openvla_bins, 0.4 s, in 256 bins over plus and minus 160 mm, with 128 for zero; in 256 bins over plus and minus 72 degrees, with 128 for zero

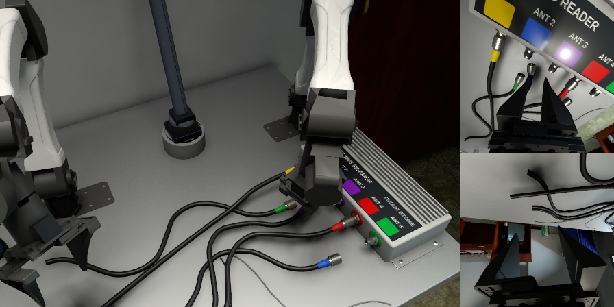R -257 195 681, 45 85 26, 57 -51 65, 75. L 180 71 893, -1 61 80, 71 57 -42, 27. Camera 747, 0 -71 -70

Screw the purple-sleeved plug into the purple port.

128 128 128 128 128 128 255 119 135 151 127 121 121 91
